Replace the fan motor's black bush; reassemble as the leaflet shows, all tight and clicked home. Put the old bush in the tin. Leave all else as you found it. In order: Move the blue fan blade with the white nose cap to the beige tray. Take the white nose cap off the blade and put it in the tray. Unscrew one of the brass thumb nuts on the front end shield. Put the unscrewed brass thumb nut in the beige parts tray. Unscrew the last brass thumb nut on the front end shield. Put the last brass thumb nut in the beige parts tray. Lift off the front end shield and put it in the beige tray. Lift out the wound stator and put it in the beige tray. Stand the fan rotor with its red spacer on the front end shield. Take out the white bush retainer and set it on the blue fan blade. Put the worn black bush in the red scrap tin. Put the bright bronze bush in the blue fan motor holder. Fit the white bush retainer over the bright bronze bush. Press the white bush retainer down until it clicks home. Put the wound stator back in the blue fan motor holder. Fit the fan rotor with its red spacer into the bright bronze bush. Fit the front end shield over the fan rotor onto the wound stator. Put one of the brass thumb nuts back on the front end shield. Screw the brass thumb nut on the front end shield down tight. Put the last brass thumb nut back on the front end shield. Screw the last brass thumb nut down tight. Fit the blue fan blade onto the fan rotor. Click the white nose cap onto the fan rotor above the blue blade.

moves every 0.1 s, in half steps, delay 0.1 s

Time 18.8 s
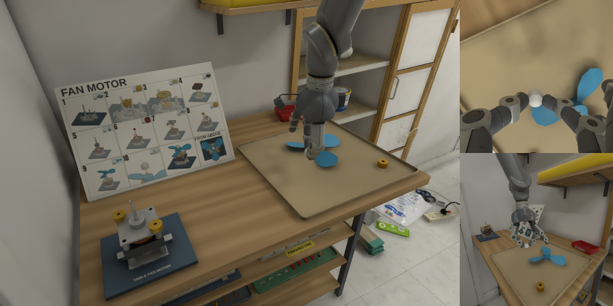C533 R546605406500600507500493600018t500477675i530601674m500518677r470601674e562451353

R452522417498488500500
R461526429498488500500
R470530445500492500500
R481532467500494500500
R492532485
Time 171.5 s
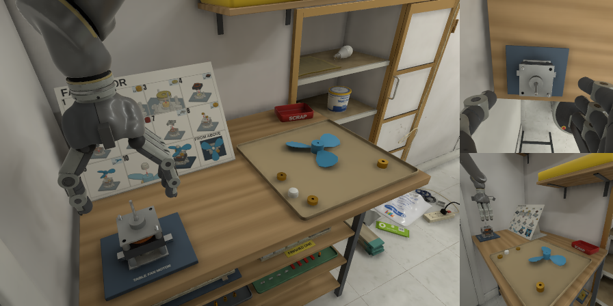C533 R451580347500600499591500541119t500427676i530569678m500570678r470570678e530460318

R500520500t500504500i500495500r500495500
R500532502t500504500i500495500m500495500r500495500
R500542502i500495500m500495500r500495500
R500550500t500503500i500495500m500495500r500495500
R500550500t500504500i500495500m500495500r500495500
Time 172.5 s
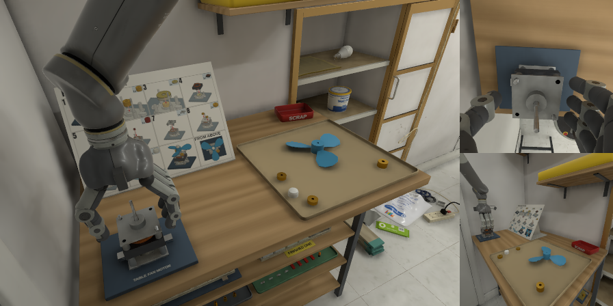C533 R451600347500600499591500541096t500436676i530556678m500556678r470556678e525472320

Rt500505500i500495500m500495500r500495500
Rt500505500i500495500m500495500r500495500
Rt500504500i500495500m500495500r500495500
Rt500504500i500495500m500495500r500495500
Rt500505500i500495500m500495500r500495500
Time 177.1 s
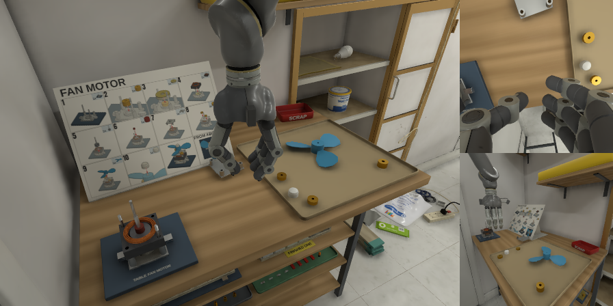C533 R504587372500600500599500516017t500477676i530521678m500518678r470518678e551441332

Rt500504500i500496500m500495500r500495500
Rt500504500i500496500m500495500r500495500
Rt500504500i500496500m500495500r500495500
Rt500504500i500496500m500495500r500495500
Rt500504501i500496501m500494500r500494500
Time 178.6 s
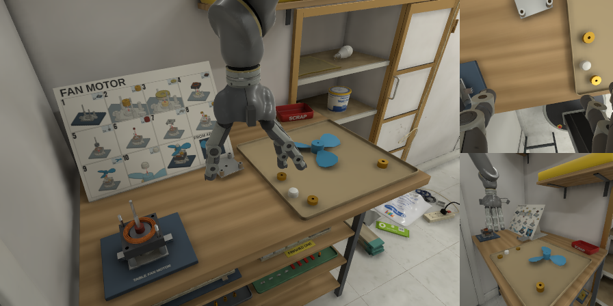C533 R504587372500600500599500516144t500418680i530616665m500586680r470615665e551441332

Rt500488495i500509492r500510492
R500500500500498500500t500500497m500496499
R500496500500492500500t500509498m500489499
R500494502500484500500
R498490510500474502500t500510499m500489499
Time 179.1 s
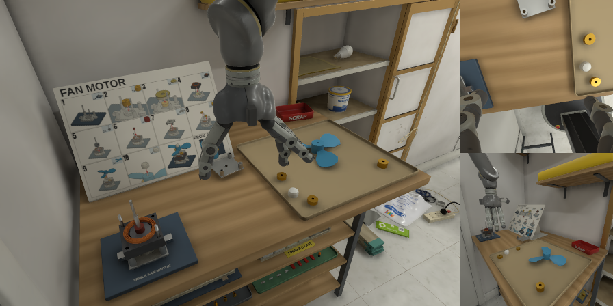C533 R504586372500600500597500523139t500418676i530624657m500580678r470625657e552440332

R497492518502462502500t500508500m500488500
R496496524504448501500t500508500m500488500
R494502527506438501500t500506500m500487500
R491508529506434503500t500506499m500488500
R493510533508432503500t500507499m500489500
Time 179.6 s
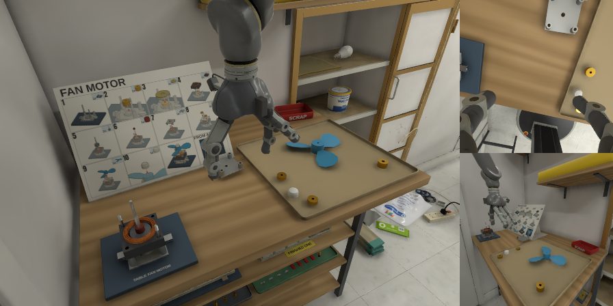C533 R503586378498600503573500568111t500428676i530625657m500562678r470625657e555442338

R495512532512432502500t500508499m500495500
R493514529512432502500t500509500m500496500
R494514527514432500500t500509500
R495514530514434500500t500498500m500497500
R494516527514434498500t500502501i500497503m500491500r500497503e512512524
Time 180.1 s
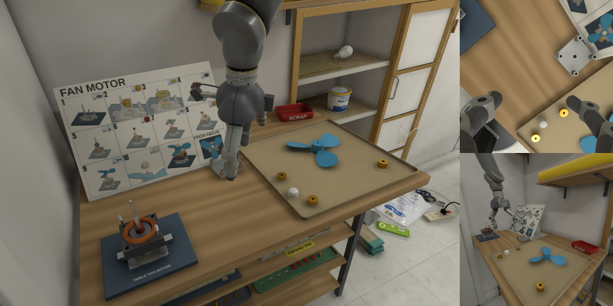C533 R501590387492599511515490598095t500438676i530625657m500556678r470625657e558445344

R493516529516434499500t500503500i500500501m500500501r500499500
R494518527517434497500t500506500m500502500
R494518527517434495500i500501499r500501499
R494516527517434493500t500503500r500505496
R494518527516434490500t500502500r500505496
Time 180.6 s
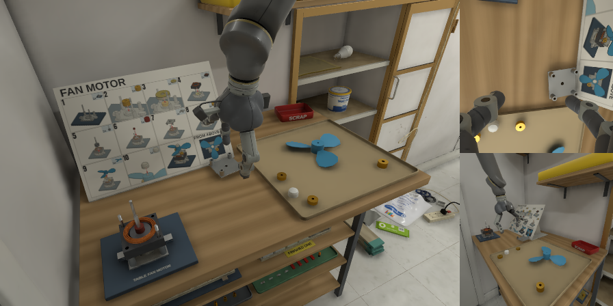C533 R499595395487597520452476584091t500441676i530623659m500555678r470622660e559449350

R494520527514434488500i500503497
R493520529514434488500
R493520529514434488500
R494522525512434486500
R494522525511434483500
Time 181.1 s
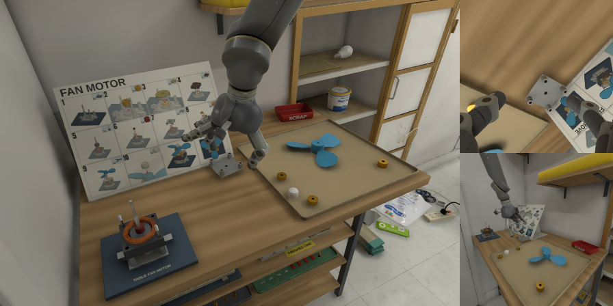C533 R497601403485596523409477534091t500442676i530622659m500556678r470623658e561457357

R496520524508442485500
R498510514505468493500
hold
hold
hold
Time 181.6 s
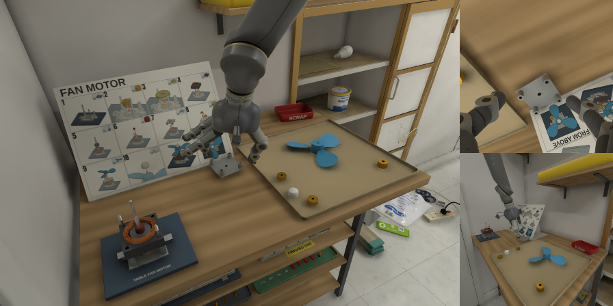C533 R496603406485596523402483507091t500442676i530622659m500556678r470623658e563461361

R498512510505472495500
R497520520508446487500
R497524520508444487500
R497520516508450489500
R497516508508460491500e508524515
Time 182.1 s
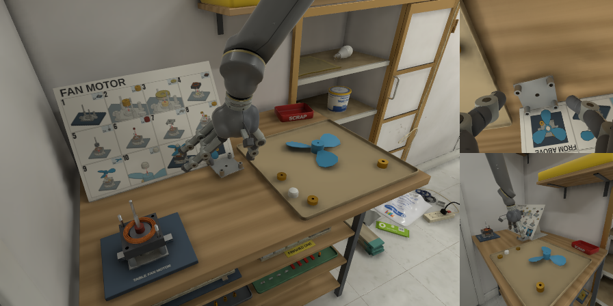C533 R495608410485596522406493467091t500442676i530622659m500556678r470623658e565468365

R499514506505470493500e506518511
R499510504503482496500e501510504
R500506502502490498500e500506502
R500502500502494500500
hold
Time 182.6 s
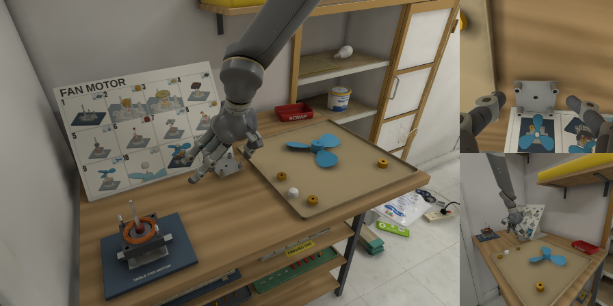C533 R495610411485596523413498451091t500442676i530622659m500556678r470623658e566471367

hold
R500504500t500502500i500503497m500498500
R500510498500498500500t500503500i500502498m500494500r500501499
R500516498t500502500m500498500
R498520500500498500500t500505500i500502498m500492500r500500499
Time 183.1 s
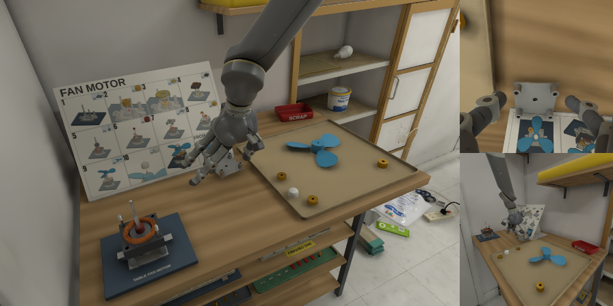C533 R495612410484596523414498450085t500444676i530621660m500552678r470623659e566472367

R498524500t500501500i500505496m500502500r500502498
R500524500500498500500t500499500r500504497
R500516500t500498500i500504496
R500510500i500501499r500503497
R500506500
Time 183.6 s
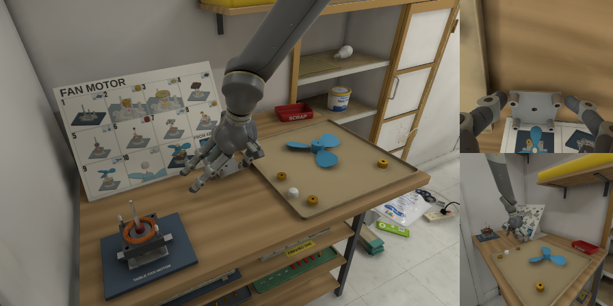C533 R495618410484596522414498449086t500444676i530625657m500554678r470625657e564476368

hold
hold
Rt500505500m500495500
hold
Rm500495500
Rt500505500m500495500
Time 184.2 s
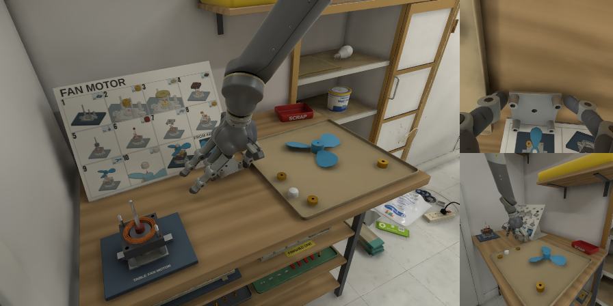C533 R495618411484596523414498449080t500446676i530625657m500550678r470625657e564476368

Rt500505500m500495500
Rt500505500m500495500
Rt500505500m500495500
Rt500501500m500498500
Rt500504499i500496504m500493499r500496504
Rt500505499i500493506m500492499r500493506
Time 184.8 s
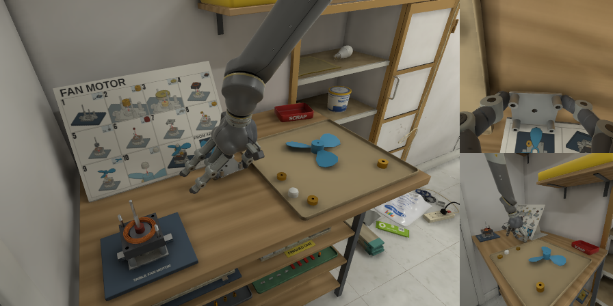C533 R495618410484596523414498449073t500449676i530624657m500546678r470624657e564476368

Rt500506499i500493506r500493506
Rt500506500i500492506r500492506
Ri500492506m500492499r500492506
Ri500492506r500492506
Ri500492505r500492505
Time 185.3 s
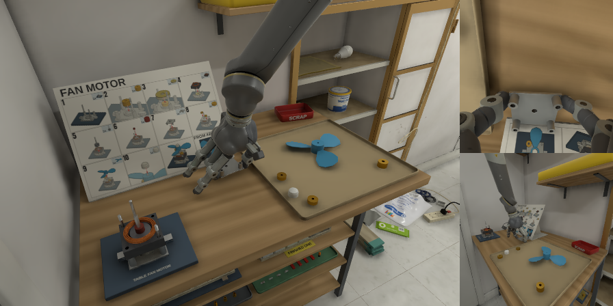C533 R495618410484596523414498449072t500450676i530613667m500545678r470613667e564476368

R500498498498500500500i500493504r500493505
R502494498496500497500
R502490498494500497500i500494503r500495503
R503486496493500495500i500494503r500498501
R503484494491500494500
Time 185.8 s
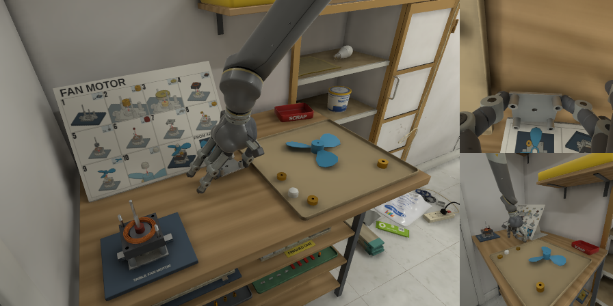C533 R495616410487597519414498449072t500450676i530603672m500545678r470604672e566477369

R503484492489500494500r500499500
R505484495489500494500
R505484495491500494500
R503486494493500495500r500497501
R501490496494500497500
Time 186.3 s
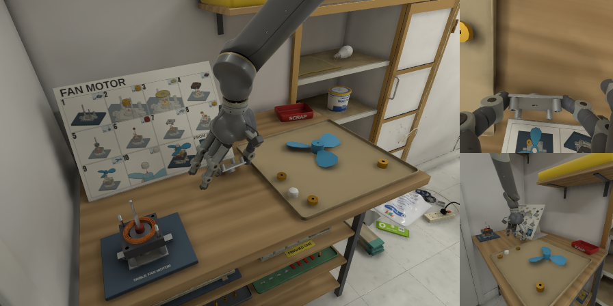C533 R497612408492599510414498449072t500450676i530601673m500545678r470602673e569477370

R500494498496500497500
hold
hold
hold
R503492496498502500500
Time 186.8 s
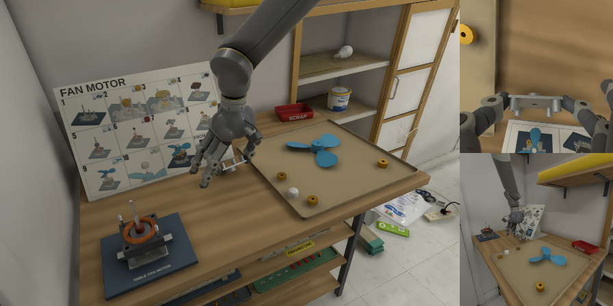C533 R497611407493599508414498449072t500450676i530601673m500545678r470600673e569478371

R505484495496502499500
R505476493496500497500
R506474491496498497500
R506472489496500497500
R508472489494500497500
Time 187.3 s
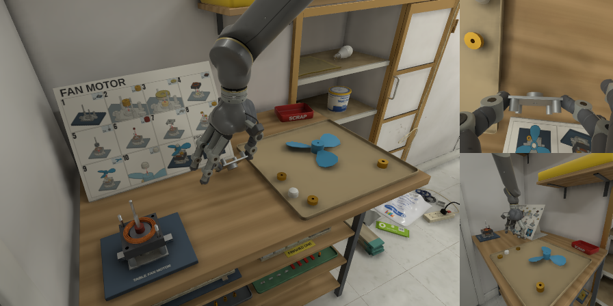C533 R498605405495600505414498449072t500450676i530600673m500545678r470600673e571473370

R506472491494500497500
R509472491496502497500
R520468489498506498500
R532466487498512500500
R550472482498516500500
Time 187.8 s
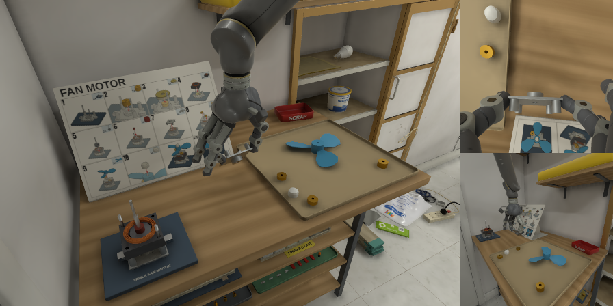C533 R502597402496600502412498453072t500450676i530600673m500545678r470600673e575465369

R562478478498516500500
R567484476498516500500e543456495
R569490477498516498500e541462494
R569494477498516498500
R567496476498516500500
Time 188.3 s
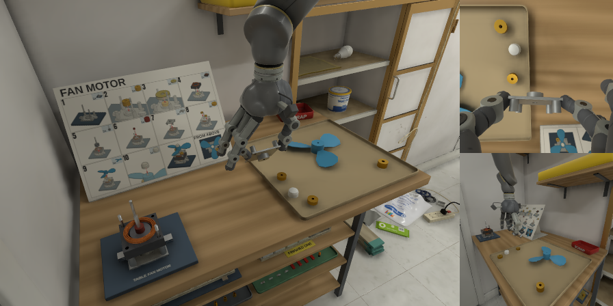C533 R521593395497600502405498468072t500450676i530600673m500545678r470600673e586453367

R567498474498518500500
R569502475498518498500
R569506475498516498500
R569508477498516500500
R567508476498516500500
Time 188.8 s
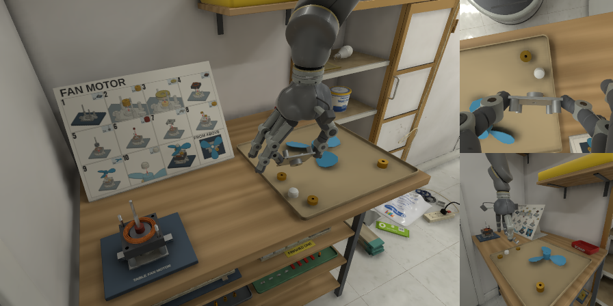C533 R539594388497600501401498484072t500450676i530600673m500545678r470600673e594445363

R567512476498516500500
R563518476498516500500
R558524479498516498500
R545526483498514498500
R532526489498510500500
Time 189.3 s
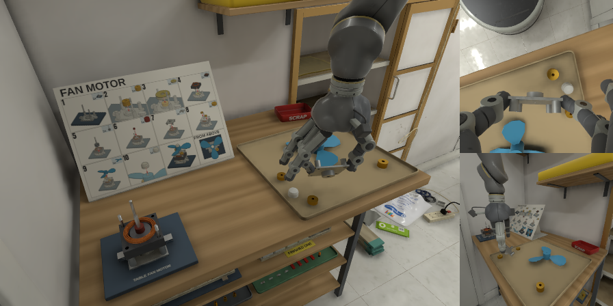C533 R556600382498600500400498499072t500450676i530600673m500545678r470600673e597442362

R519520495498506500500
R509514497500504500500
R502508498
hold
hold
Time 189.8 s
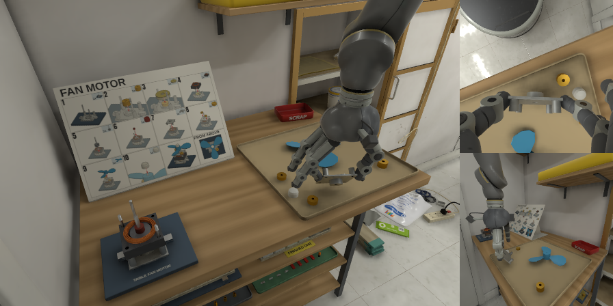C533 R558603381498600500400498502072t500450676i530600673m500545678r470600673e596444363

hold
R500500502492500499500
R499500506482500499500
R502502511474500500500
R502504511467500501500
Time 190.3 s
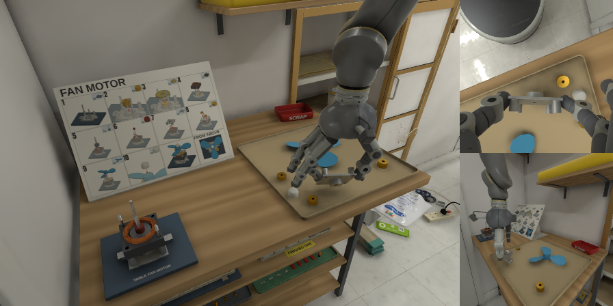C533 R558604382499599488400499502072t500450676i530600673m500545678r470600673e605450369

R499504508463500502500
R499504508461500502500
R499506508461502502500
R499508508464502500500
R501508508465500501500e508576526
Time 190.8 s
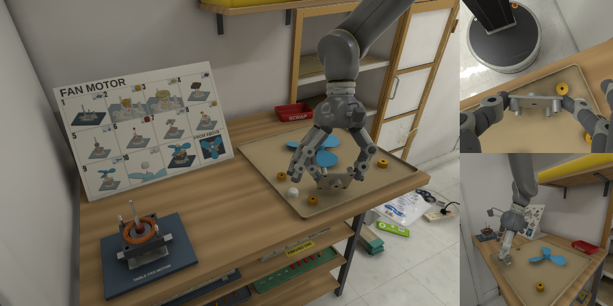C533 R558605384497589455400498503072t500450676i530600673m500545678r470600673e615470378

R499508508469500501500
R501506508476500500500
R501504506480500499500
R499504508484500499500
R500504512484500499500
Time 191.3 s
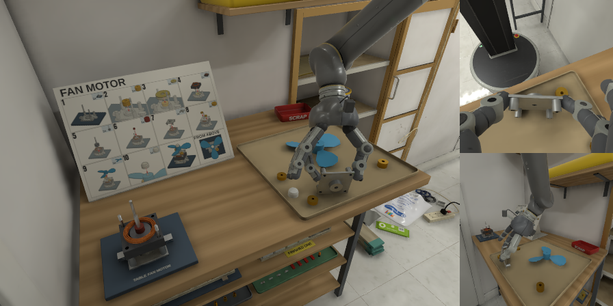C533 R558606385497576436400498503072t500450676i530600673m500545678r470600673e613484382

R501502516482500499500
R499502516482500499500
R499502516490500500500
R501502516
R501502516
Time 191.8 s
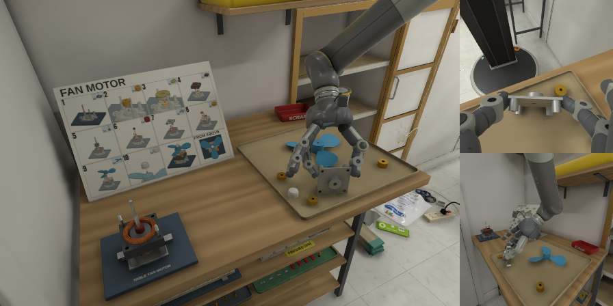C533 R558606390496568427400498504072t500450676i530600673m500545678r470600673e609493383

R499502516
R499502516502500498500
R500504514506500499500
R500504510506500499500
R501504508506500501500
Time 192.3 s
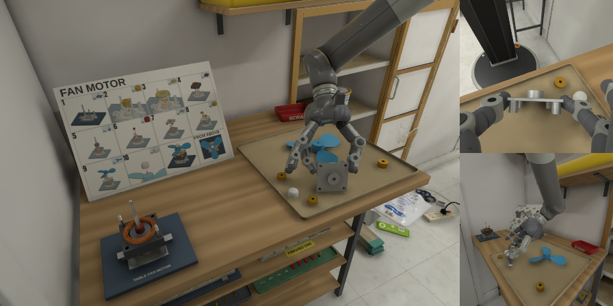C533 R558606394497570429400499504071t500450676i530600673m500545678r470600673e607495384

R501504506
R502504502502500500500
R500504500
hold
hold
R501502504502500500500
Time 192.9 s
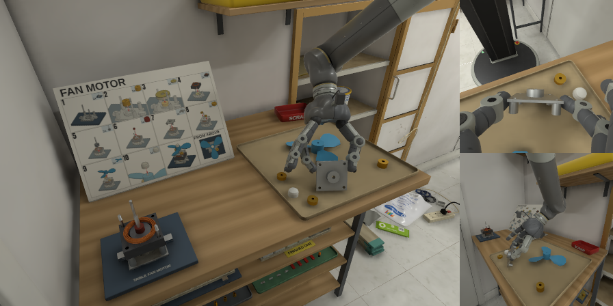C533 R558607395497571430400498503071t500450676i530600673m500545678r470600673e608494383

R501502508504500499500
R500504512506500499500
R500504512506500501500
R502504514506500501500
R501504516508500499500
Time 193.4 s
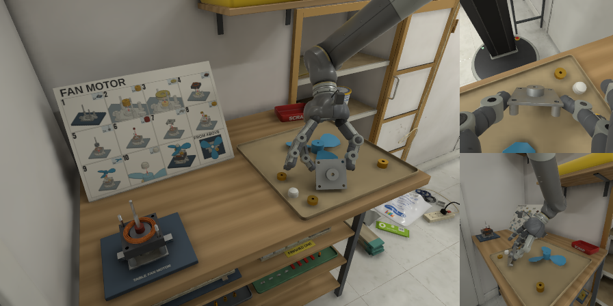C533 R558607398497575433400498503072t500450676i530600673m500545678r470600673e608494383

R500506514514500500500
R500506512520500499500
R501508508524500500500
R499510506524500500500
R499510504524500500500
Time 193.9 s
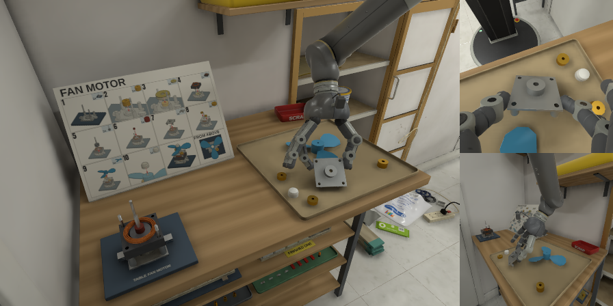C533 R558610402497585448400499503071t500450676i530600673m500545678r470600673e610486383

R500510500526500500500
R500510498526500500500
R500512498524500500500
R500512498520500501500
R500510498518500501500e505478495
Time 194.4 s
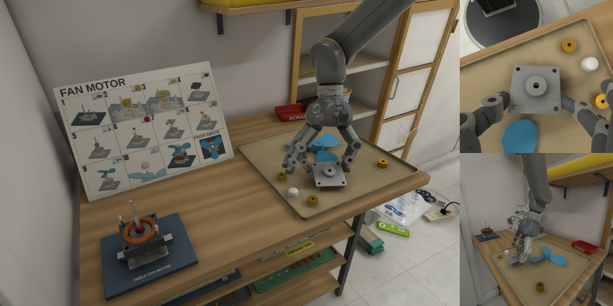C533 R558613402497595468400498503071t500450676i530600673m500545678r470600673e612476380

R500508500518500499500
R500508500516500501500
R500508500512500500500
R500506502508500499500
R500506502506500501500
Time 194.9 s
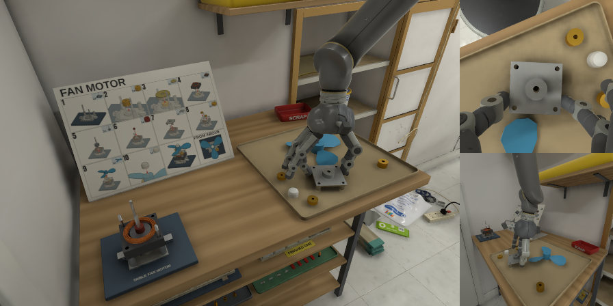C533 R558616403498598481400498503071t500450676i530600673m500545678r470600673e610471379

R500504500504500501500
hold
R500500500
hold
hold
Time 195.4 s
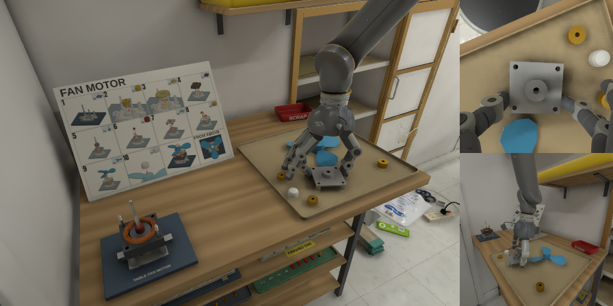C533 R558616403498598482400498503072t500450676i530600673m500545678r470600673e610471379

Rt500504500m500494500
Rt500501500m500498500
R500496500t500499500m500501500
R500492500t500498500m500502500
R500486500t500496500m500503500
R500478500t500495500m500504500
R500472500t500493500i500512493m500509500r500512493
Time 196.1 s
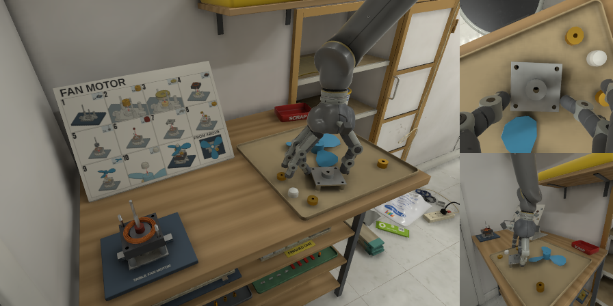C533 R558613403498598483400498503078t500447676i530600673m500548678r470600673e611469378

R500470500t500496500i500515491r500518489
R500476500i500516490m500505500r500519487
R500484498t500499500i500513490m500502500r500513491
Ri500510492r500508493
R500498500i500507494r500505496
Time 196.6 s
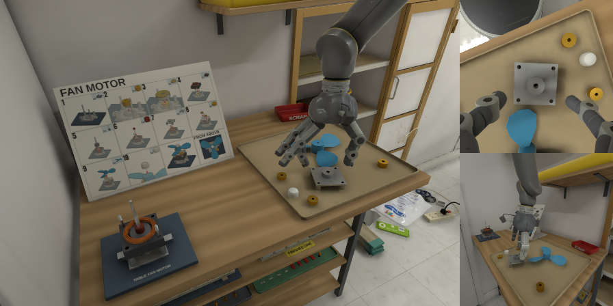C533 R558608403498598483400498503089t500443676i530620661m500555678r470623659e612464377

hold
Ri500502498r500503497
R500500500i500501499r500505496
Rt500494501i500496503m500506501r500500499
Rt500483503i500485511m500517502r500490507
Rt500473502i500474518m500523502r500477516
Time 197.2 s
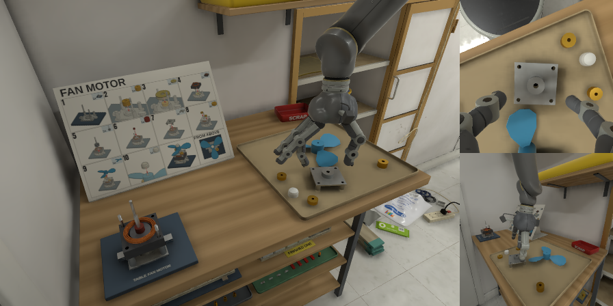C533 R558608403498598482400498503094t500440677i530622658m500558679r470622659e612465377

Rt500470499i500472517m500529499r500471517
Rt500480498i500479512
Rt500489498m500512498
Rt500495498i500495502
hold
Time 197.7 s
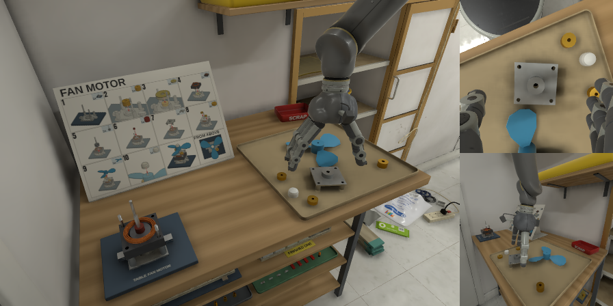C533 R558608403498598482400498503152t500410677i530592678m500590678r470592677e611465377

R500498500t500502499i500495500m500496500r500494501
R496492497500506500500t500511500i500488500m500488500r500487501
R489486494502512500500i500488500r500487500
R474478486502522500500t500510499i500489499m500490499r500489499
R457474477502534498500t500508499i500496499m500496499r500497499
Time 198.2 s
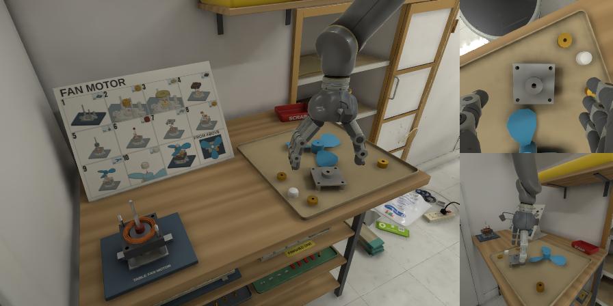C533 R557606402497599483400498507140t500417677i530580679m500580679r470580679e611463376

R438470468502546498500t500506500i500496500m500496500r500496500
R423468459502556498500t500501500i500499500m500499500r500499500
R418466454504560499500t500498501i500496501m500497501r500496501
R415468452504562499500t500499499i500498500m500497500r500498500e433458461
R413470452502564498500t500500499i500499500m500499500r500499500e426464458
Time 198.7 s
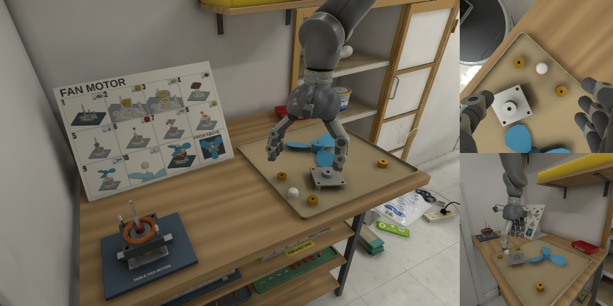C533 R537597392491599490417498556129t500422677i530573678m500574678r470573678e594450367

R411472451503564496500t500504500i500498500m500498500r500498500e419466451
R409472451503564496500t500501500i500499500m500501500r500500499e414468444
R411474451503564496500t500504501i500498500m500498500r500498500
R410474453501562496500t500502500i500501500m500499500r500501500
R410474453501562496500t500503500i500499500r500499500
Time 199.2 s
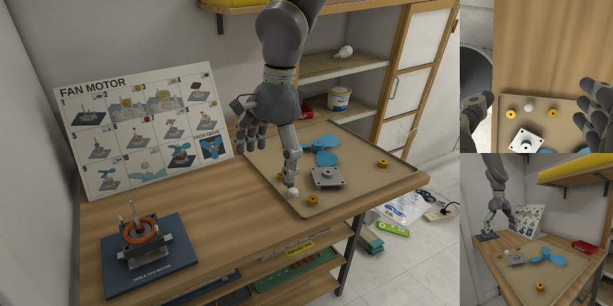C533 R512590379491600498466499594124t500425676i530571678m500572678r470571678e570442352

R408476453501564496500t500500499i500501500r500501500
R407476451501564496500
R409480451501562496500
R409480451501562496500
R411480451498562498500
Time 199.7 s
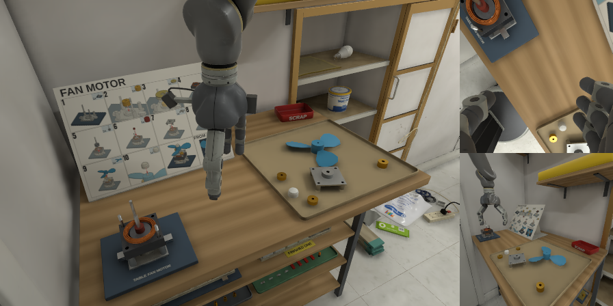C533 R487583366495600502526500596123t500426676i530572678m500572678r470572678e550443333

R409482451498562498500e445526449
R412486454498562498500e447532453
R414488456498560498500e448536455
R423490461498552498500
R434496467498544500500
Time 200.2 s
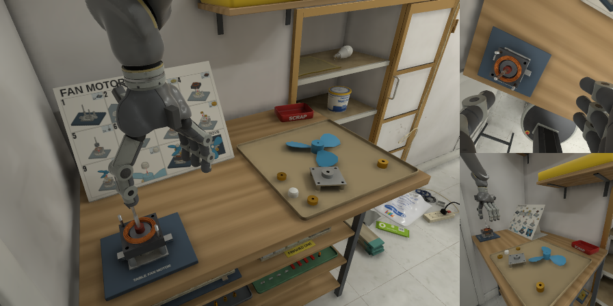C533 R462579353499600501576500565123t500425676i530572678m500572678r470572678e535452321

R450500474498534500500
R461504480498526500500
R476506488500518500500
R489508494500510502500
R498506500500504502500
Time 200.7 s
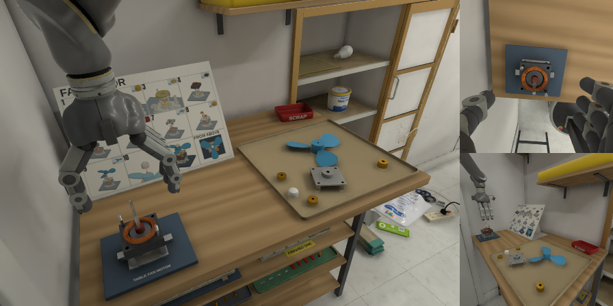C533 R451580347501600500591499542123t500425676i530572678m500572678r470572678e529460316

hold
R500500500
hold
Rt500505500i500496500m500496500r500496500
R500508500i500495500r500495500
R500518500t500505500m500495500r500495500
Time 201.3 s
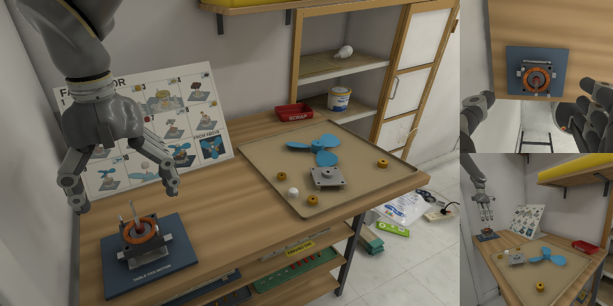C533 R451580347500600500591500541120t500427676i530571678m500570678r470571678e529460316

R500530500i500495500m500495500r500495500
R500540500t500502500i500495500m500495500r500495500
R502550500t500502500i500495500m500495500r500495500
R500556500t500503500i500495500m500495500r500495500
R500560500t500504500i500495500m500495500r500495500
